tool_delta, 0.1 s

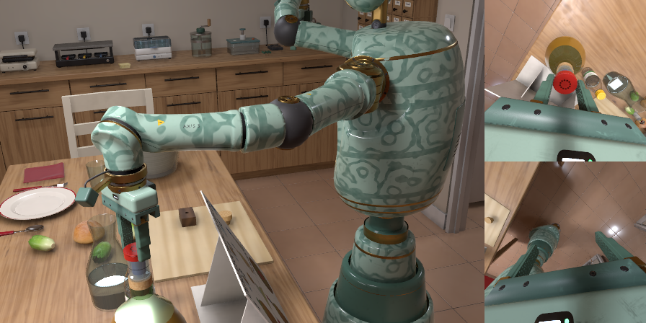R 191 310 1875, 0 100 0, 40 0 92, 110. L -201 473 788, 1 100 0, -67 1 74, 43. Base. Camera 1533, -1 37 93, 100 3 0

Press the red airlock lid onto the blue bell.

R500500500 L500500508500500500490 B500500500
